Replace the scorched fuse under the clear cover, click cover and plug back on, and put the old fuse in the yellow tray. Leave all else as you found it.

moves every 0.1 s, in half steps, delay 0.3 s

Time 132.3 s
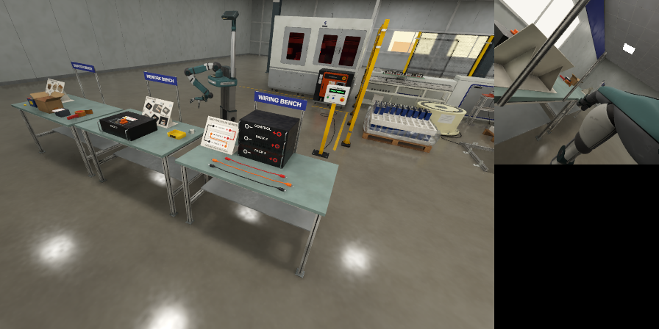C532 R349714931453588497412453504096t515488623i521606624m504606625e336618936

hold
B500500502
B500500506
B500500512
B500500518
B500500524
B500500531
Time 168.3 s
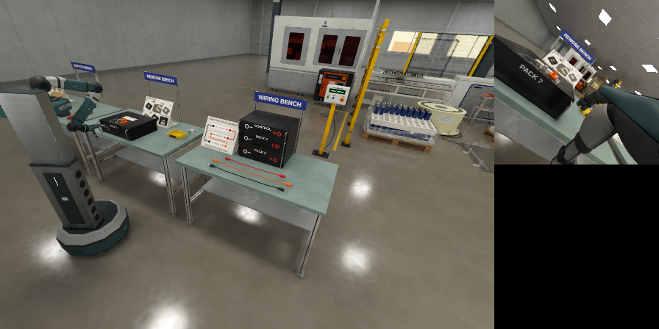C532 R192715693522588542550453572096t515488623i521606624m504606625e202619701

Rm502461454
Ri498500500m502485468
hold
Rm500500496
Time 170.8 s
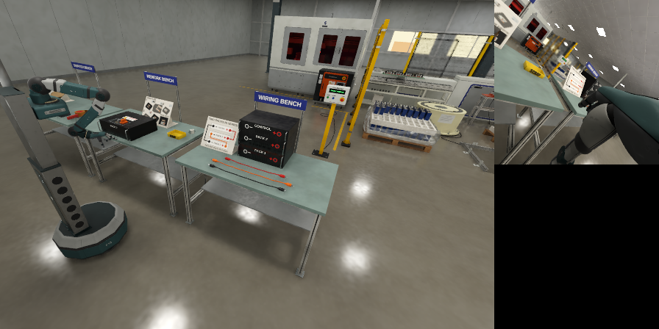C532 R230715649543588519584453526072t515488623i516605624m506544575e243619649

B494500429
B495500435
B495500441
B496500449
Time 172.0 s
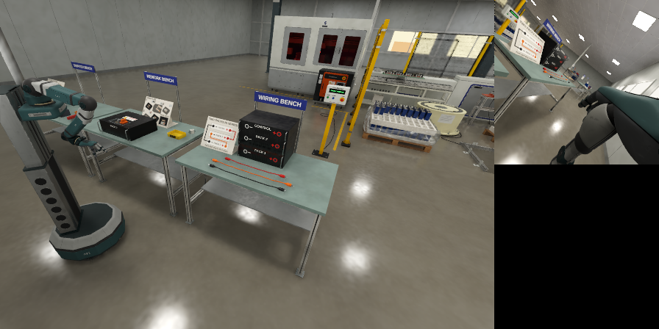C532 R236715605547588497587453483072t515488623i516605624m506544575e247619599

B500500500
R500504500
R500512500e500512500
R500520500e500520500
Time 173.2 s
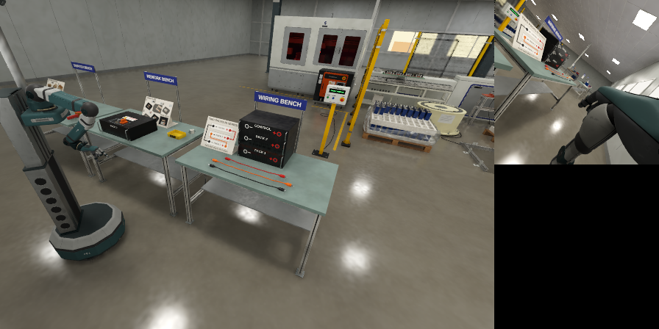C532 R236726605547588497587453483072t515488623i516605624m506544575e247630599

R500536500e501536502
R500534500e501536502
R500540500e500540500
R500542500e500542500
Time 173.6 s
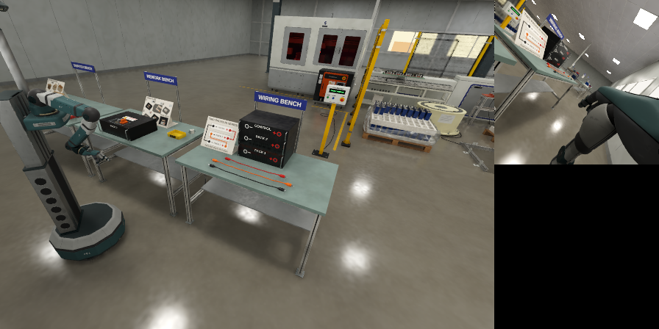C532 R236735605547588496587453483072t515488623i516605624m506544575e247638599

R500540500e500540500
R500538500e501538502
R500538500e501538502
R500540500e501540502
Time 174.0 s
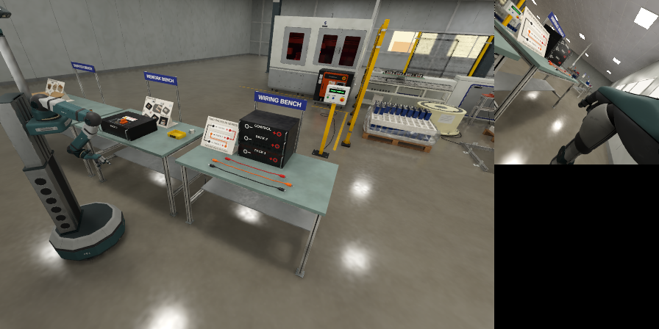C532 R236743605547588496587453483072t515488623i516605624m506544575e247646599

R500540500e500540500
R500540500e500540500
R500538500e501538502
R500538500e501538502
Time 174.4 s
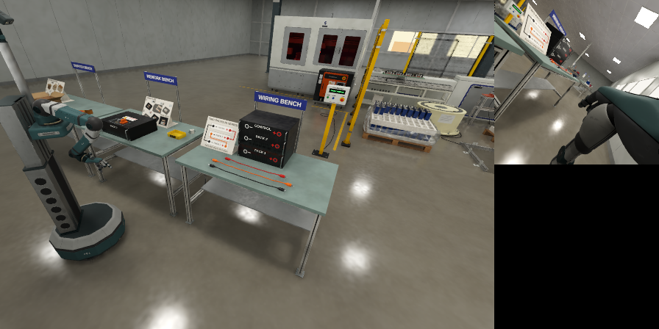C532 R236751605547588496587453483072t515488623i516605624m506544575e247655599

R500538500e501538502
R500538500e500538500
R500536500e500538500
R500538500e501540502
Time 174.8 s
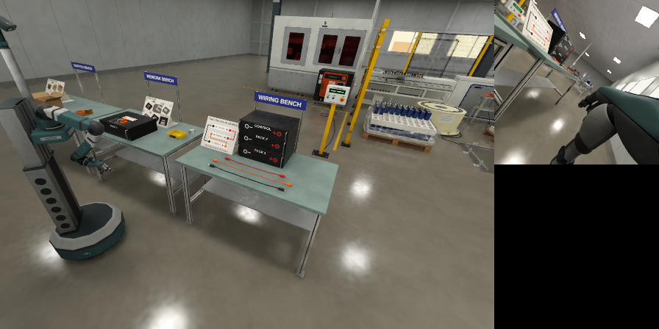C532 R236759605547588496587453483072t515488623i516605624m506544575e247663599

R500544500e501544502
R500546500e500544500
R500540500e500540500
R500538500e501538502
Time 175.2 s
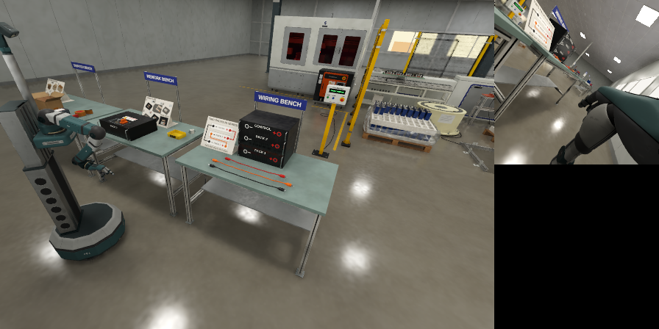C532 R236767605547588496587453483072t515488623i516605624m506544575e247671599

R500538500e501540502
R500542500e501542502
R500540500e501540502
R500532500e502534501
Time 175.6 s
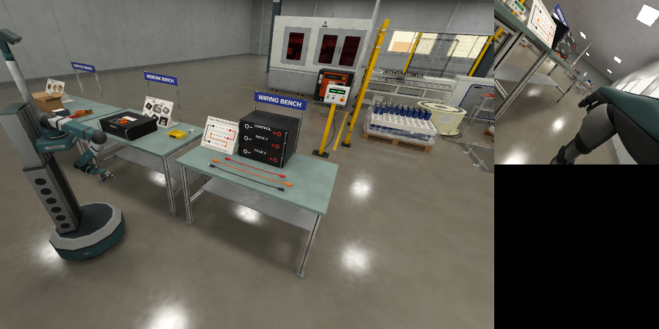C532 R236776605547588496587453483072t515488623i516605624m506544575e247680599

R500522500e502526501
R500514500
R500508500
hold
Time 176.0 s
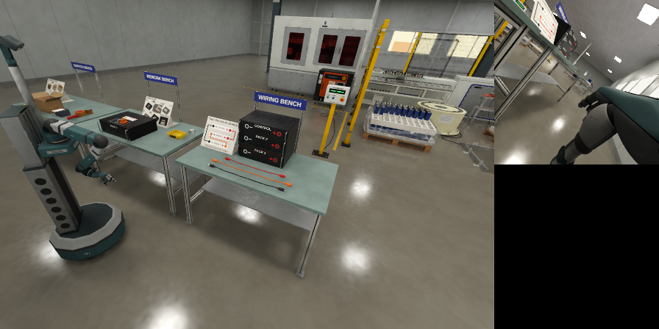C532 R236784605547588496587453483072t515488623i516605624m506544575e247688599

hold
hold
R518496511501494502500t500506502i500494502
R537492527501488504500t500504501i500495501
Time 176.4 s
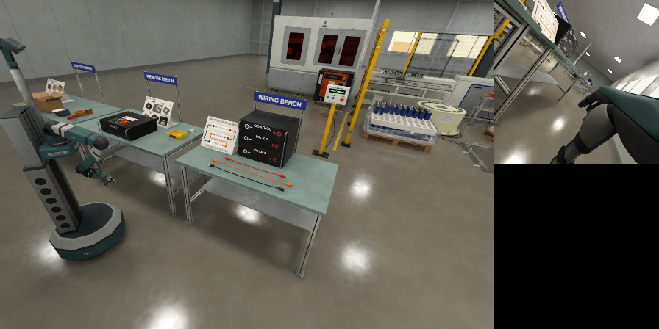C532 R236786605547588496587453483072t515488623i516605624m506544575e247690599

R559486545502482506500t500515503i500486503m500500498
R573478564504476505500t500505500i500496500m500499500
R577470577502474506500t500503500i500502499
R571466585502474508500t500500499m500500501
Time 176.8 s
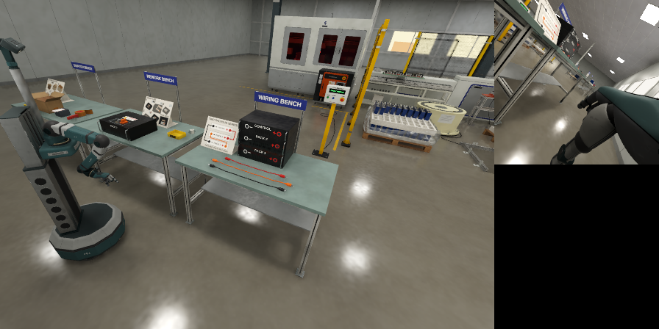C532 R239785608546589499588454487066t515491624i516601625m506544575e248686603

R560462591502474508500
R553458595502474508500
R543456598500476508500
R533452599500476508500t500510501i500498500m500500499
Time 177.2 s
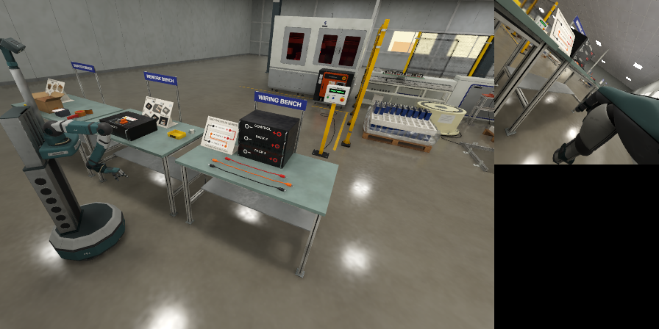C532 R254780623542591508591458502055t515498625i516593627m506543574e250667618

R524450601502476506500t500524500i500483501m500500497
R515448602502476506500t500498500i500506498m501500500
R507446602500478506500i499512497m500500501
R501442602500478506500t500486499
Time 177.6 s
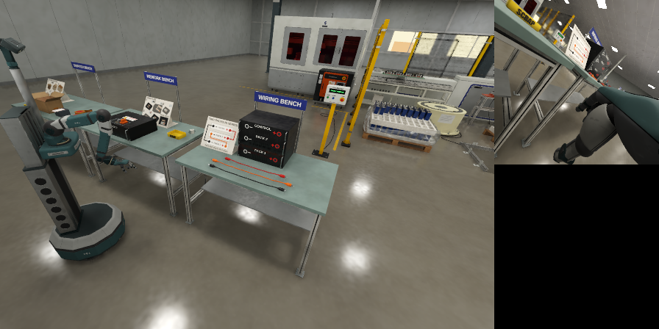C532 R264771643534593515591463518052t515501625i516592628m506544574e244648633

R492440600500478506500
R483440599498478507500i500506498
R474440597498478507500t500501500i500506498
R470438596500478506500t500515501i500494501m500500498
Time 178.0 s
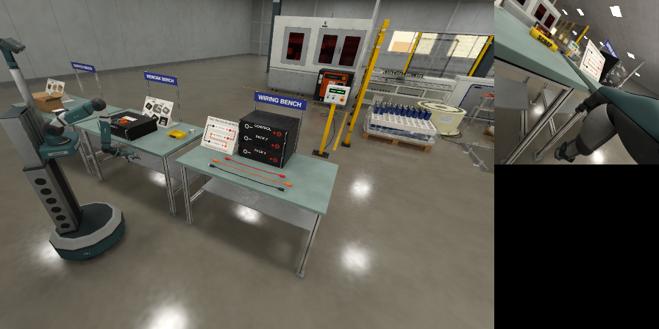C532 R265760664528594520589467533052t515501625i515591628m506544574e234632644

R463438592500478506500t501529499i501479501m500500497
R458438590498478507500t502536496i502469499m500500497
R451438588498478507500t500486499i500514497m500500502
R446438585498480507500t499478501i499520497
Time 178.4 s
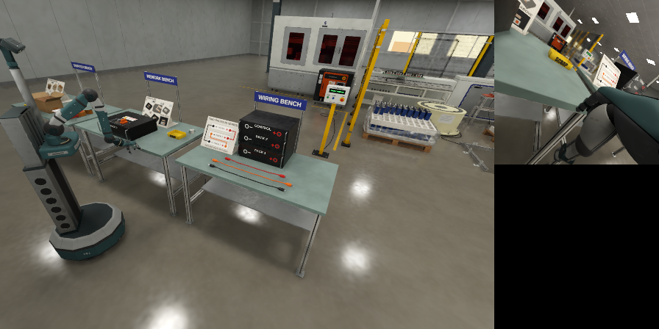C532 R261747684520595522584472547050t515503625i515591628m506544574e220618649

R442438580498480507500t499495500i498506497
R438436579498480507500t499499499i499502497
R432436574498480507500t500490499i500510498
R427438572497480505500
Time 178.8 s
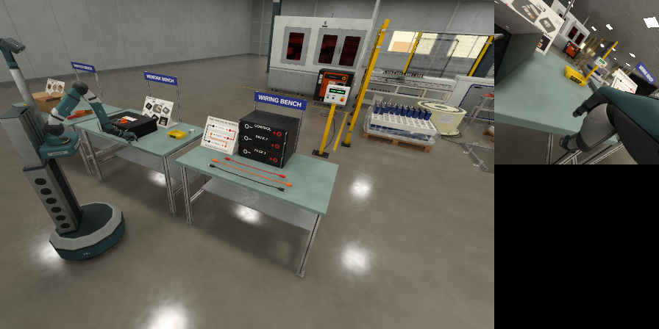C532 R251734701512597523577476560039t516510625i516584629m506544574e206607650

R426438568497480505500
R424438568496480507500i500503500
R422440567496482507500t500499500
R421440565496482507500
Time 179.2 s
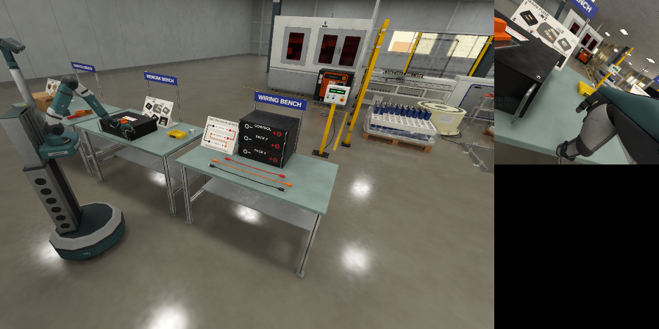C532 R238721716505597522568481570050t515503625i515591626m506544574e193599648

R422442567494482508500
R423446571494482508500
R433458584494484508500
R445472597494488508500
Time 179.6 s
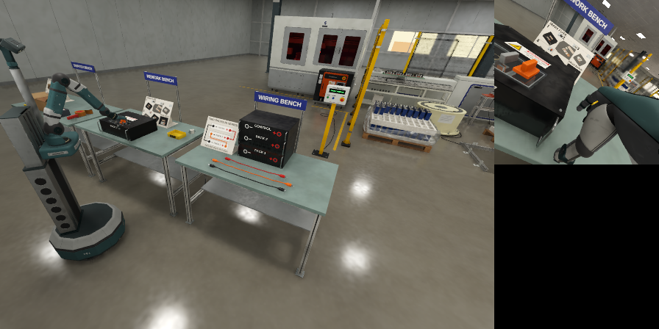C532 R222709729498598519559486580055t515499624i515594625m506544574e183594644

R455486607494490508500
R459496608494492508500
R465508602494494508500
R473518591495496506500
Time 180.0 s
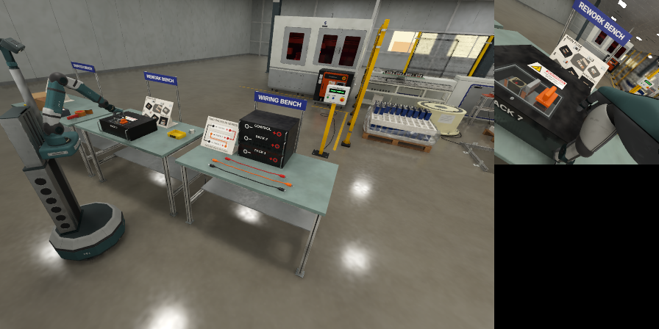C532 R209700746491599513550493586055t515499624i515594625m506544574e179595648

R486522567
R497522540
R503512516
hold
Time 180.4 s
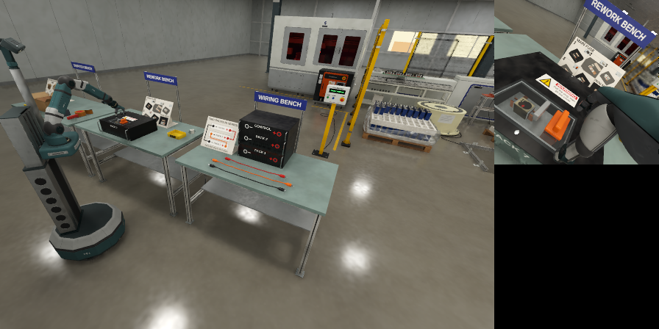C532 R202701767486599507546500589055t515499624i515594625m506544574e179604662

R500500500
hold
hold
R502526499t500512500i500489500
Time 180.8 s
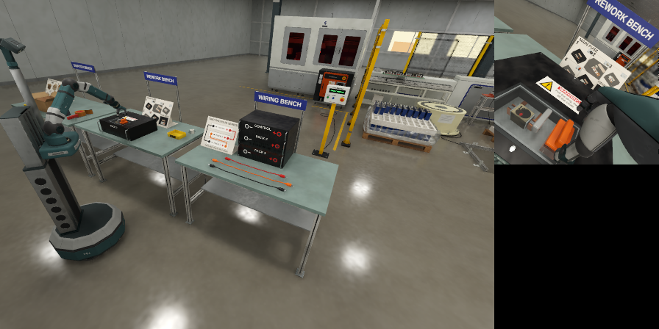C532 R201703772485599507546500589055t515499624i515594625m506544574e180608667

R502548501
R502546501t500511500i500489500
R501526502t500510500i500489500
R499510498t500510500i500488500
Rt500497500i500488500
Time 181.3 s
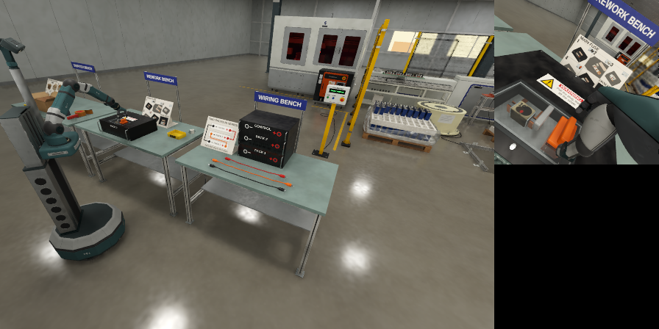C532 R201708772485599507546500589042t515508625i515586626m506544574e180610669

Rt500505499i501494499m500500499
Rt501519497i502483496m500500497
Rt502532493i503473492
R500498500t502531493i503472492m500500497
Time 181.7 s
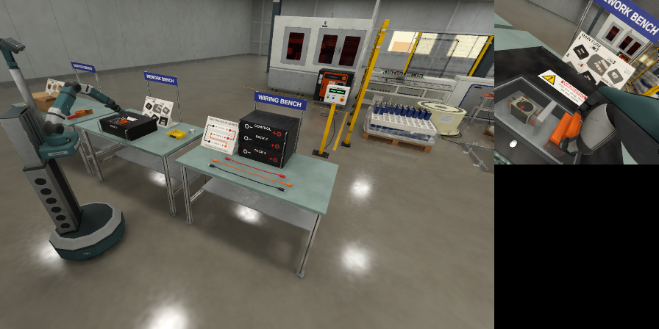C532 R201712772485599508546500589032t515513625i515576626m506544574e181611670

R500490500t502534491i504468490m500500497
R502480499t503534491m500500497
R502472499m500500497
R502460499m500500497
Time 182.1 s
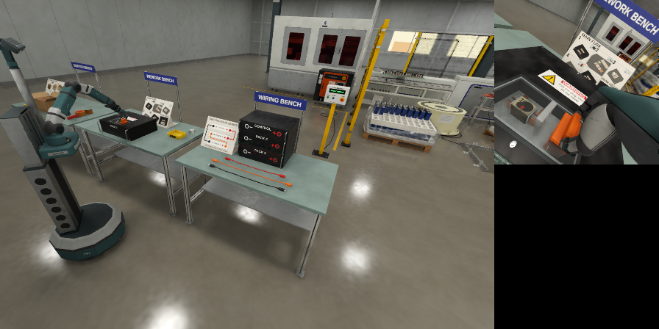C532 R201712772485599508546500589030t515514624i514575625m506544571e181611670

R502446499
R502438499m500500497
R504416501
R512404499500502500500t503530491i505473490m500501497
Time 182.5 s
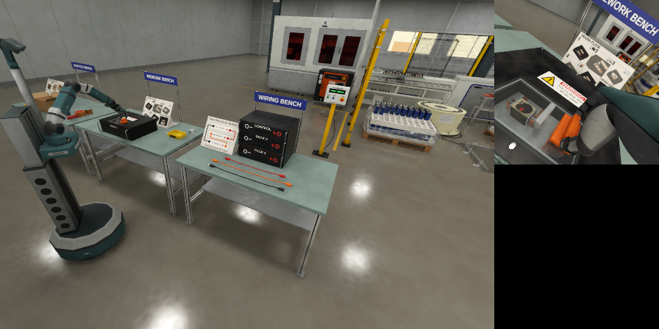C532 R201709772485599507546500589030t514515624i514575625m506544567e180610669

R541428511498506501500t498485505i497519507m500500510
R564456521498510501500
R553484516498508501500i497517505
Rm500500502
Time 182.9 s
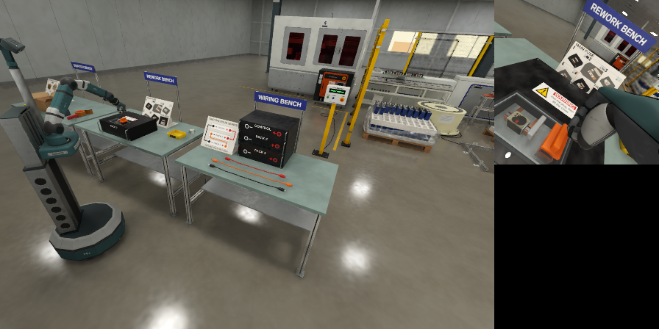C532 R203693773486599509546499589000t517540619i518550619m506544564e179605664

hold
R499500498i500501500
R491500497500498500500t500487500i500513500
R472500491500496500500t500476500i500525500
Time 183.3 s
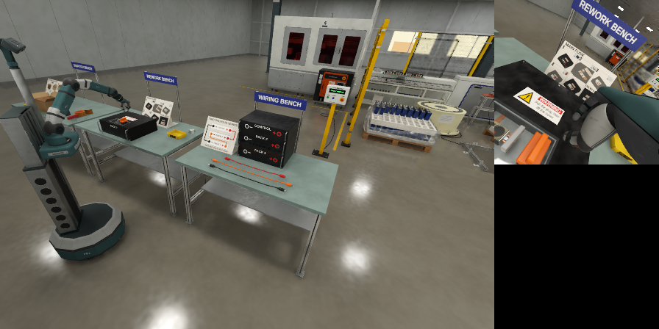C532 R212687776485599508551500586016t515525624i515568625m506544574e182607665

R456504486502494499500t501477500
R449512482502492499500t500486500
R460532485
R479554494
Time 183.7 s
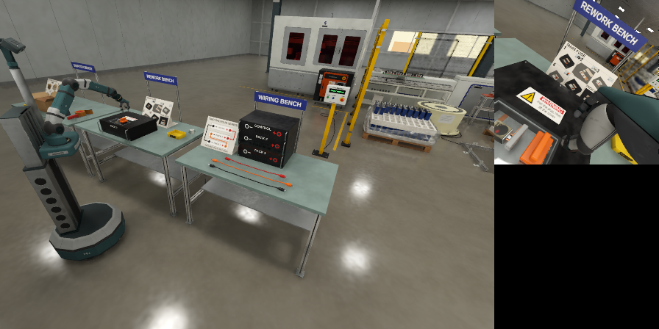C532 R209687775485599508550500587034t515513624i515581626m506543574e181606664

R492558500i500501500
R498546501
R499524498500500500500
R499510498
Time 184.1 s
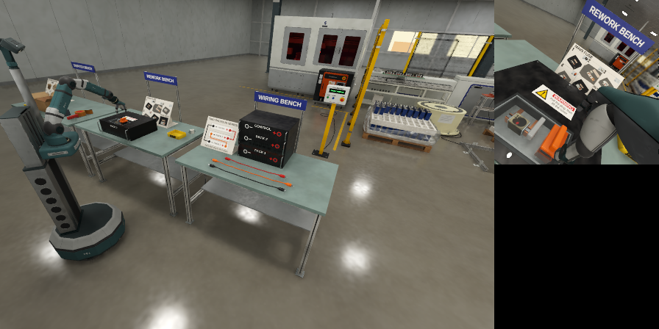C532 R202694772485599508546499589054t515499624i515593625m506543574e179605663

R500502500
hold
hold
hold
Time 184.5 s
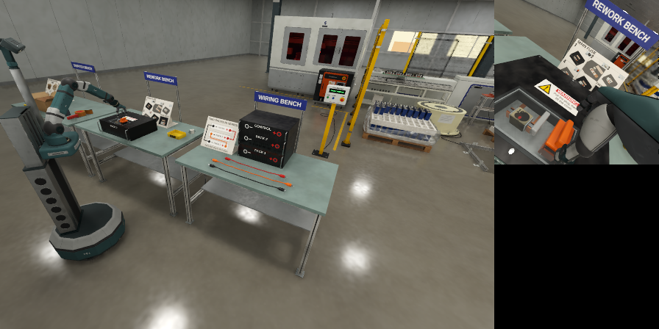C532 R201700772485599508546500589055t515499624i515594625m506543574e179607666

hold
R502526499499498498500t501508500i500492500
R502548499t501512500i500488500
R502546499t500511500i500488500
R502524499t500511500i500488500
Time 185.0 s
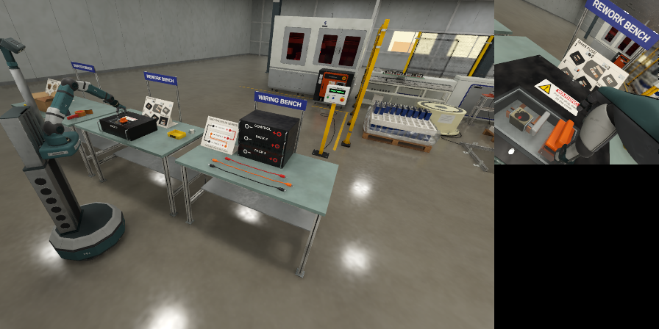C532 R201700772485599508546500589054t515500624i515594625m506543574e179607666

R501508498t500510500i500488500
R500502500t500509500i500489500
Rt500502499i501495499
Rt501515497i502483496m500500498
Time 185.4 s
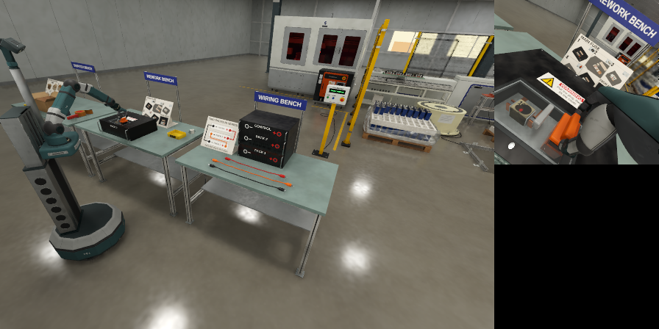C532 R202708772486599508545500589033t515513625i515578626m506543574e180610669

Rt502528494i503472492m500500497
Rt502531493i503470491m500500497
R498494499t502533492i504468490m500500497
R498486499m500500497
R500478500m500500497
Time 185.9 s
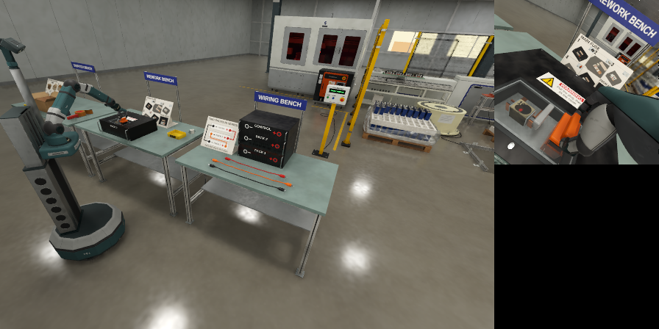C532 R202709772486599508545500589030t515515624i515576625m506543572e180610669

R500464500m500500497
R502432499
R506404500i505468490m500500497
R529410506500504500500
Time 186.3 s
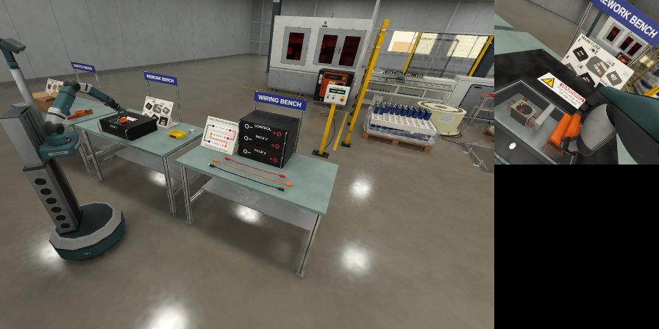C532 R201708772486599507545500589030t514515624i514575625m506543568e180609668

R555430517498508501500
R581466526498512501500m500501498
R598504527500514500500
R603530532500514500500
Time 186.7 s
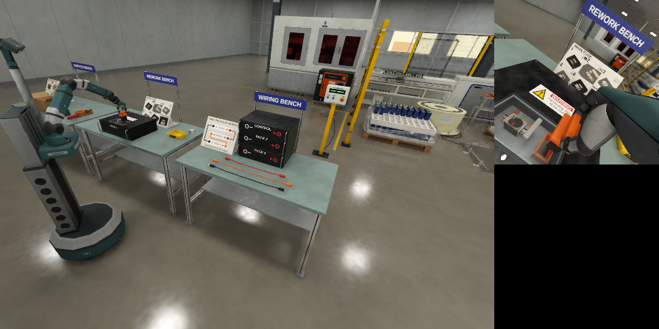C532 R205690774486599508547499588030t514515625i514575625m506543565e180605664

R601538531500512500500
R586534525502510499500
R568528518502508499500
R540524509
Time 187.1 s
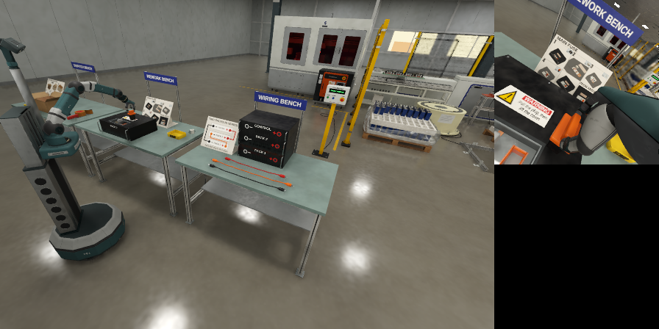C532 R225691780486599508555501583030t514515625i514575625m506544563e187612669

R518520503
R504510499
hold
R502504499500500500500
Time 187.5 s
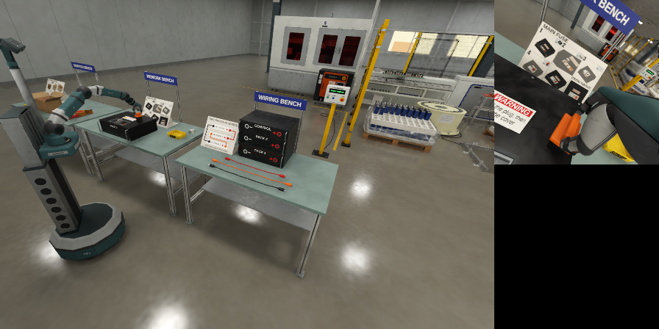C532 R236698784487599509559500581030t514515625i514575625m506544563e194622675

hold
Rt502525495i504475494
R500502500t500509499i501491499
Rt500499500i500501500
Rt500497500i500503500
R500498500t500496500i500505500
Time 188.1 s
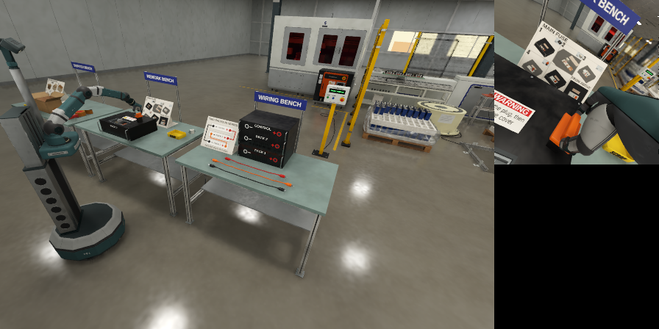C532 R237698784487599510559500581030t515514625i514575625m506544563e194623676

R498482499t500486499i501517500m500499505
R493466498t500486499i501517500m500500506
R470466496501498502500t500490500i501511500m500501507
R444480496502496501500t501497500m500500506
